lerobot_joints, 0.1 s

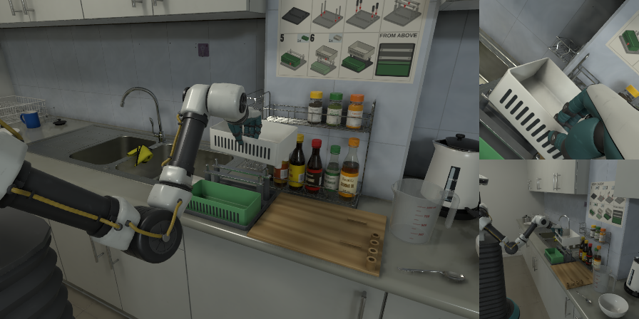R joints 38 19 104 28 -81 -4, 618 -287 1100, 35 8 -93, 91 20 36, 0, tips 17 42 123, 21 55 126, 4 51 124, -12 48 121, -28 50 109. Torso joints 379. Base. Camera -109 -661 1376, 82 43 -38, 46 -89 -1
{"j1.pos": 37.8, "j2.pos": 18.6, "j3.pos": 103.7, "j4.pos": 28.1, "j5.pos": -81.3, "j6.pos": -3.7, "grip.pos": 0, "thumb_x.pos": 16.7, "thumb_y.pos": 41.7, "thumb_z.pos": 123.3, "index_x.pos": 21.0, "index_y.pos": 54.5, "index_z.pos": 126.3, "middle_x.pos": 4.4, "middle_y.pos": 51.2, "middle_z.pos": 124.1, "ring_x.pos": -11.9, "ring_y.pos": 47.7, "ring_z.pos": 121.1, "little_x.pos": -27.8, "little_y.pos": 49.7, "little_z.pos": 109.1, "t1.pos": 378.9, "forward.pos": 0.0, "left.pos": 0.0, "turn_left.pos": 0.0}

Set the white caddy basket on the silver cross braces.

{"j1.pos": 37.4, "j2.pos": 9.7, "j3.pos": 104.5, "j4.pos": 19.1, "j5.pos": -82.2, "j6.pos": -5.3, "grip.pos": 0, "thumb_x.pos": 17.9, "thumb_y.pos": 74.9, "thumb_z.pos": 105.2, "index_x.pos": 18.8, "index_y.pos": 27.9, "index_z.pos": 112.5, "middle_x.pos": 4.9, "middle_y.pos": 42.7, "middle_z.pos": 119.5, "ring_x.pos": -11.2, "ring_y.pos": 43.9, "ring_z.pos": 119.1, "little_x.pos": -27.8, "little_y.pos": 50.5, "little_z.pos": 109.1, "t1.pos": 378.9, "forward.pos": 0.0, "left.pos": 0.1, "turn_left.pos": 0.0}
